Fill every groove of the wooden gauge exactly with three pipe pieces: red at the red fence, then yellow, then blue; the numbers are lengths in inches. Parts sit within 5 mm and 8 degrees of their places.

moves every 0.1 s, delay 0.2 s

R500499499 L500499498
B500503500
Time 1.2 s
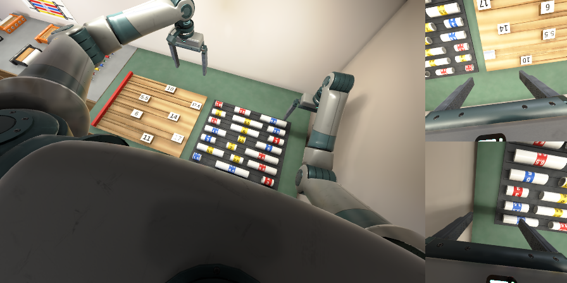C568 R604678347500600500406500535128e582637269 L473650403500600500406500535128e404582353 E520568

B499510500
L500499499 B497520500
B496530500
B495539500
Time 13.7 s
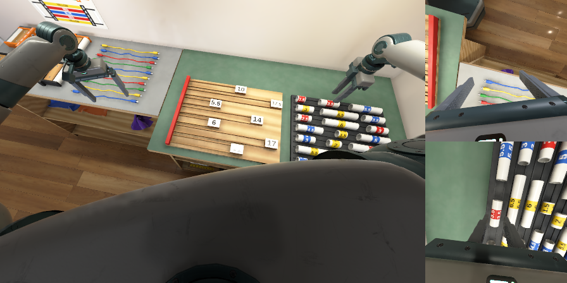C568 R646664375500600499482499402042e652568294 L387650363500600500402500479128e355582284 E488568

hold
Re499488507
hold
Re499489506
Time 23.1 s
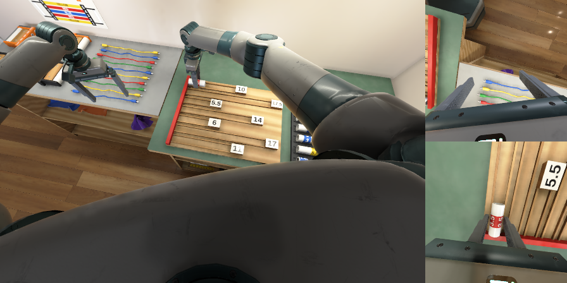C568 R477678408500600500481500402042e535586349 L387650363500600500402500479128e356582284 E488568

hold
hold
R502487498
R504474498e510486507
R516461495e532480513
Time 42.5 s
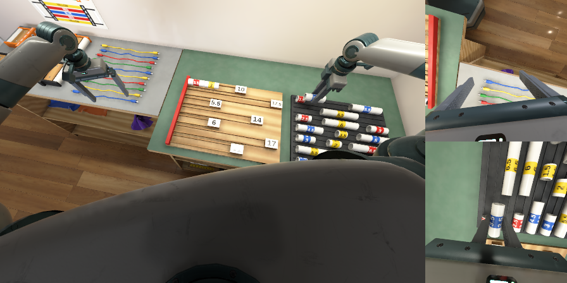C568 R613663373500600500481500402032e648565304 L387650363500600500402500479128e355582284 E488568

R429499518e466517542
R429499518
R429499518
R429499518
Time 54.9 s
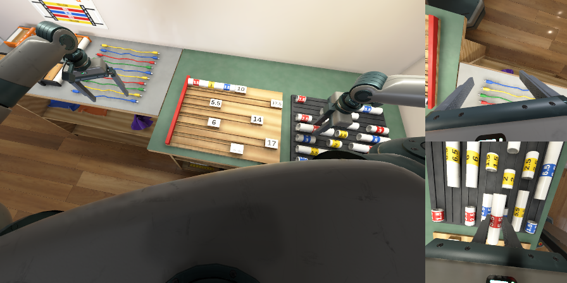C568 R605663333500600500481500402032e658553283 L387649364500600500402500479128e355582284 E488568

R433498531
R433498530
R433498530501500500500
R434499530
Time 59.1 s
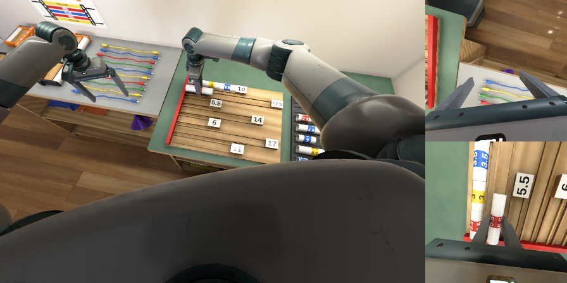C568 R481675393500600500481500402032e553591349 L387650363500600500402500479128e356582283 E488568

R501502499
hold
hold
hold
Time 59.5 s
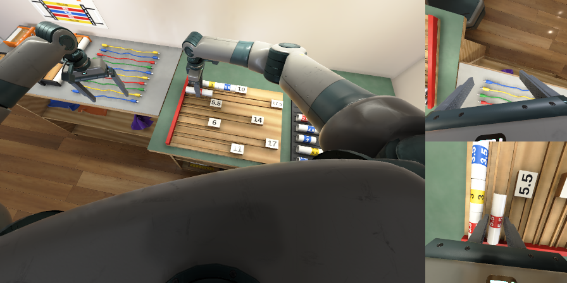C568 R481678393501600500481500402042e552592349 L387650363500600500402500479128e356582284 E488568

hold
R501487499
R503475497e508487505
R514462491e524482508
R528459482e540482507
R544466473500499500500
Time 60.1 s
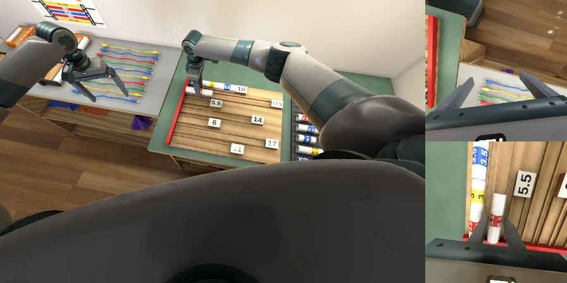C568 R481673393500600500481500402042e555589350 L387650363500600500402500479128e356582283 E488568

R554478466499498501500
R560490462499498500500
R562497460
R562499460
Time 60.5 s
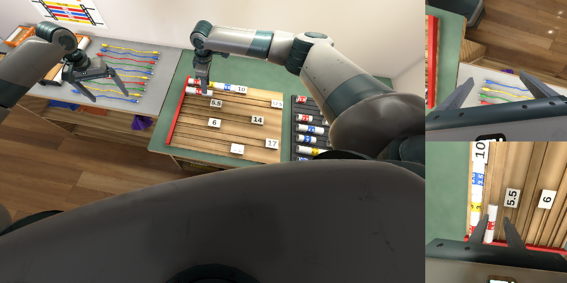C568 R495663384500600501482501402042e576586350 L387650363500600500402500479128e356582284 E488568

R563500460
R563500460
R563500460e562493473
R562500459e561491470
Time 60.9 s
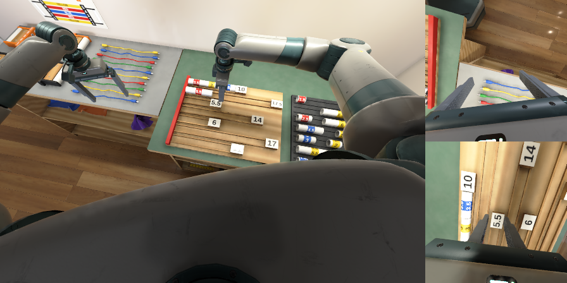C568 R515663372500600501482501402042e598586343 L387650363500600500402500479128e356582284 E488568

R562500459e560488467
R562500460
R562499460
R561499460
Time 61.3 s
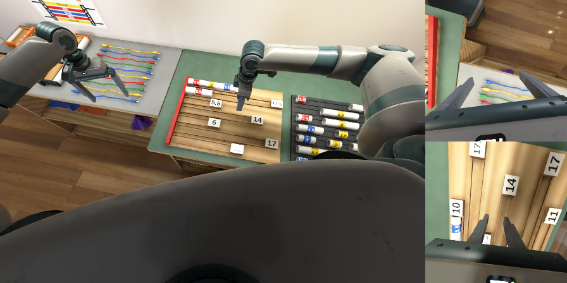C568 R535663359500600501482501402042e618582332 L387650363500600500402500479128e355582284 E488568

R561499460
R561499460
R561499461
R561499460
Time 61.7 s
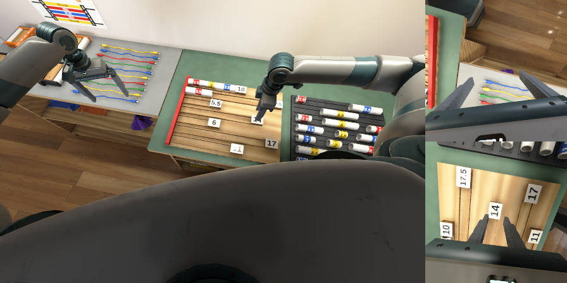C568 R555663346500600501482501402042e636576317 L387650363500600500402500479128e355582284 E488568

R561500460
R561499460
R560499461
R560499460
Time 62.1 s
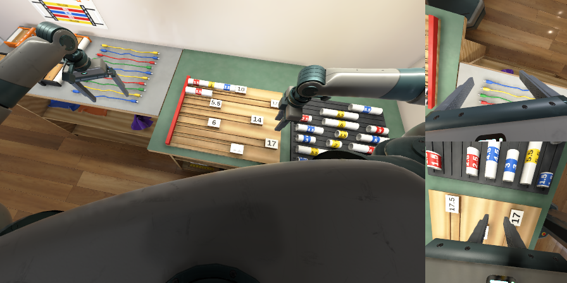C568 R575663334500600500483500402042e650566299 L387650363500600500402500479128e355582284 E488568

R560500461
R559503461
R557506463
R547509469
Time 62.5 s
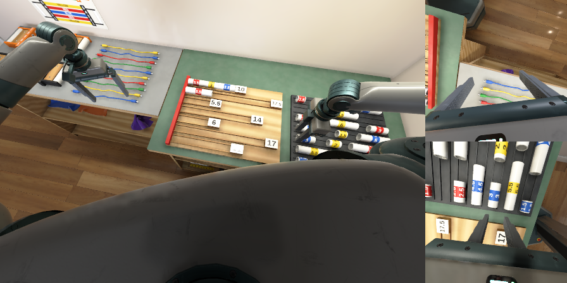C568 R595663321500600500482500402042e659552280 L387650364500600500402500479128e355582284 E488568

R535509477
R520507487
hold
hold
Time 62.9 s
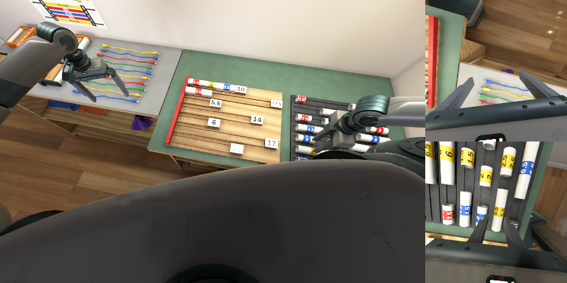C568 R610666312500600500482500402042e661543272 L387650364500600500402500479128e355582285 E488568

R500499498
hold
hold
hold
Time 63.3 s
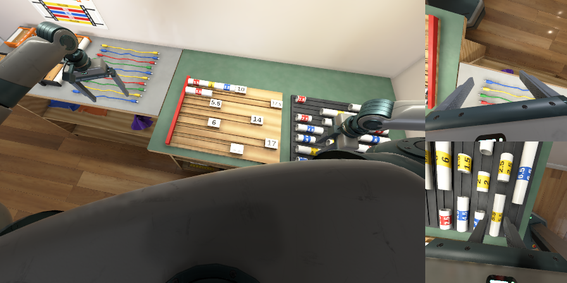C568 R612667311500600500482500402042e661543271 L387650364500600500402500479128e355582284 E488568

hold
R498500499
hold
R498499499
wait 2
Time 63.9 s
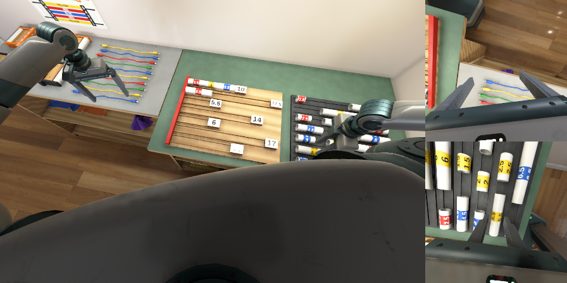C568 R612667311500600500482500402042e661543271 L387650364500600500402500479128e355582284 E488568

R499508498
R499517497500501500500
R499525497
R499525499
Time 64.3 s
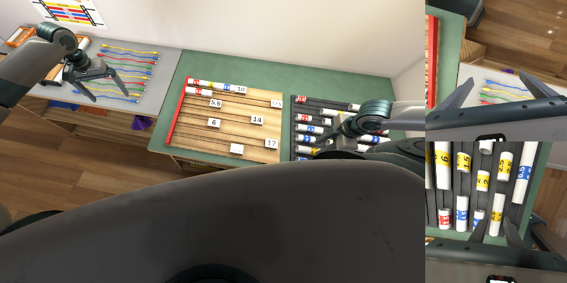C568 R611669310500600500482500402042e661544273 L387650364500600500402500479128e355582285 E488568

R499521499
R500515499
R499508498
hold
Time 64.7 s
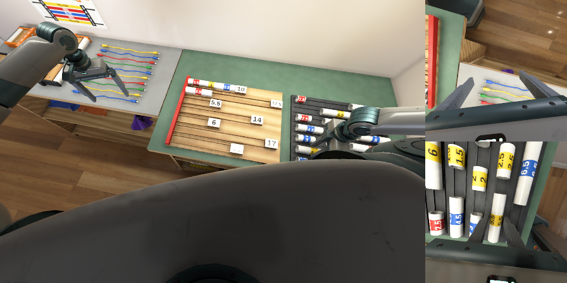C568 R611677310500600500482500402042e660549276 L387650364500600500402500479128e355582284 E488568

R500500499
R500499499500500500480
hold
hold
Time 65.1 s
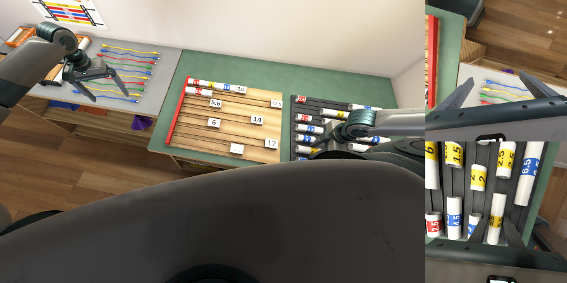C568 R611678310500600500482500402033e660550276 L387650364500600500402500479128e355582284 E488568

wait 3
R499487499
R497474501
R487462510
R473458520
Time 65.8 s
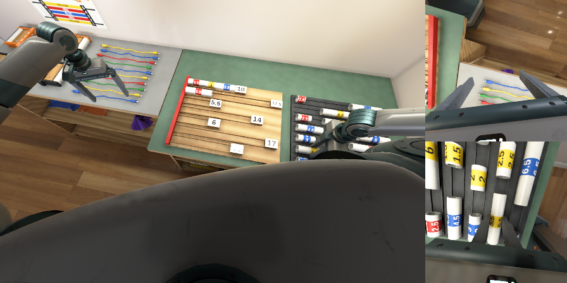C568 R611676310500600500482500402032e661548275 L387650364500600500402500479128e355582284 E488568

R459467531500501500500
R449479539
R443491543
R442496545e477543557
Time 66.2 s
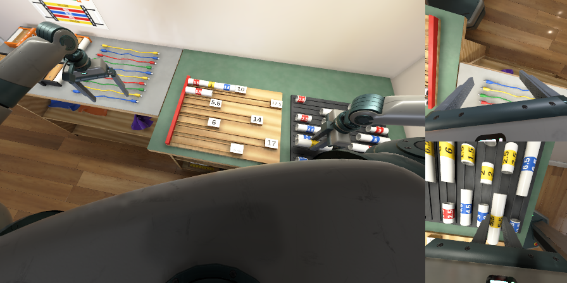C568 R602664318500600500481500402032e660551280 L387650364500600500402500479128e355582285 E488568

R442498545
R442498545
R442498545
R441499545
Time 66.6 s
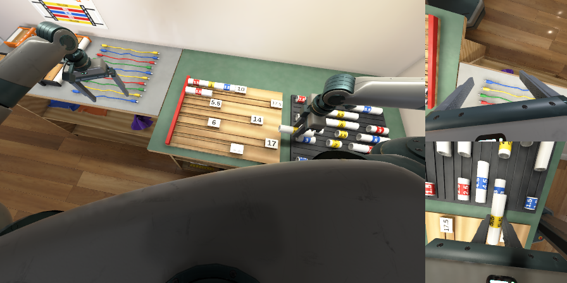C568 R583663332500600500481500402032e651564298 L387650363500600500402500479128e355582284 E488568

R442499545
R442499544
R442498544
R442498544
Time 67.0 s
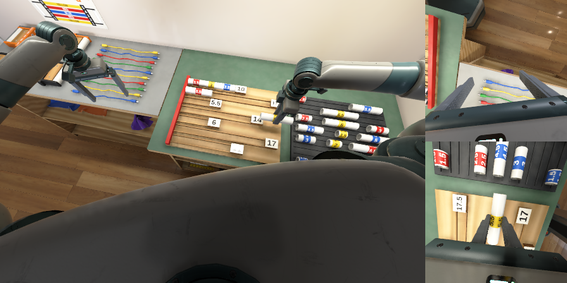C568 R565663347500600499481499402032e637575316 L387650363500600500402500479128e355582284 E488568

R442498544
R442498545e443512543
R442499545e441509541
R442500545
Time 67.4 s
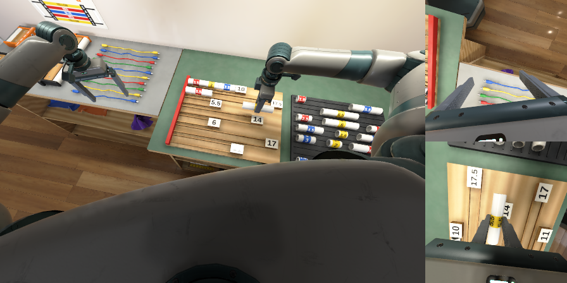C568 R545663362500600499481499402032e620581331 L387650363500600500402500479128e355582284 E488568

R443503544
R446505542
R456508535
R467509525
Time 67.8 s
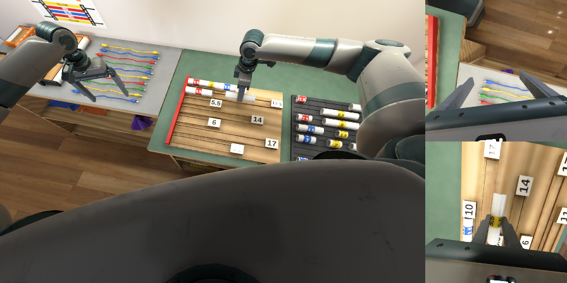C568 R526664377500600499481499402032e600583343 L387650363500600500402500479128e355582284 E488568

R482507514
hold
hold
hold
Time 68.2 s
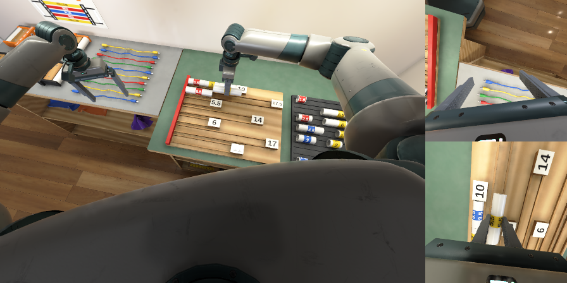C568 R516666386501600499481500402032e590585346 L387650363500600500402500479128e356582283 E488568

hold
hold
R500499499
hold
R501499499
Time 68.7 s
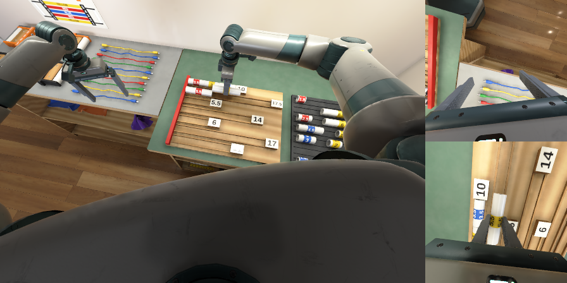C568 R516667386500600500481500402032e590585346 L387650363500600500402500479128e356582284 E488568

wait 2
R501507500
R501515500
R501522499
R500522499
R499519499
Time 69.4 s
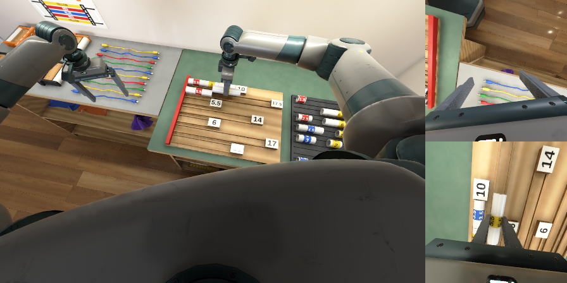C568 R516670386500600500481500402032e589587345 L387649363500600500402500479128e356582284 E488568

R498515500
R499510500
R499506500500500500510
R500503499
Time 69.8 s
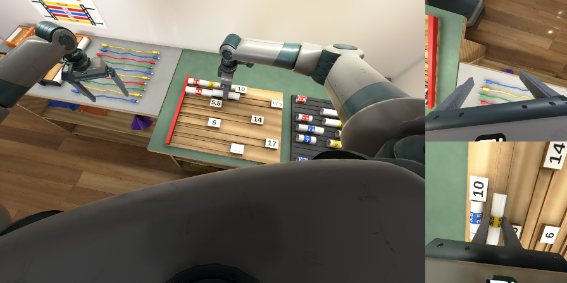C568 R515676386500600500481500402032e587590345 L387649363500600500402500479128e356582284 E488568

hold
hold
hold
hold
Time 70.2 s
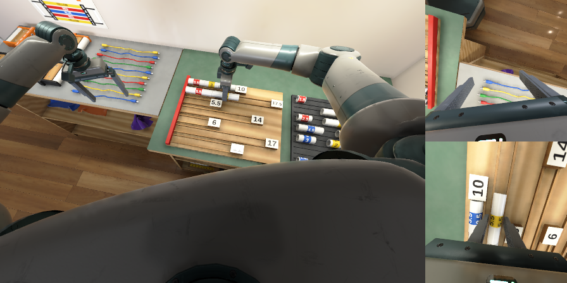C568 R515678386500600500481500402042e587591344 L387649363500600500402500479128e356582284 E488568

hold
R501486499
R503473497e506486504
R513461489e521479501
R527458479
R542468467500499500500
